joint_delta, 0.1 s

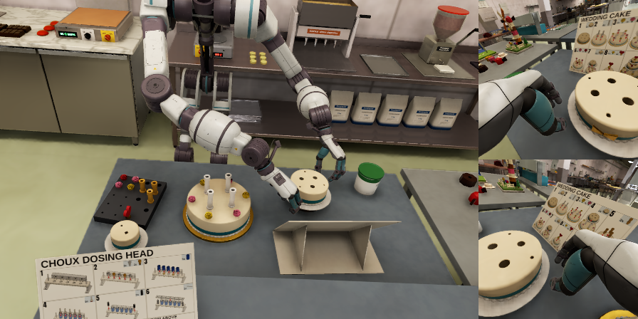R joints 82 -7 -88 59 59 -38 37, 688 418 76, -22 28 -94, 77 64 1, 38, tips 21 29 153, 30 87 154, 6 88 154. L joints -4 34 24 116 18 -63 64, 501 585 77, 29 -18 -94, -55 -84 -1, 38, tips 21 -29 153, 30 -87 155, 6 -87 155. Torso joints 495. Base. Camera 1684 205 1021, -79 1 -61, -5 100 8

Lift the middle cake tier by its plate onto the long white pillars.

R485489485467502530488499t500500500m500500500 L505487479471477535504501t500500501i500500500m500500500 B500500500
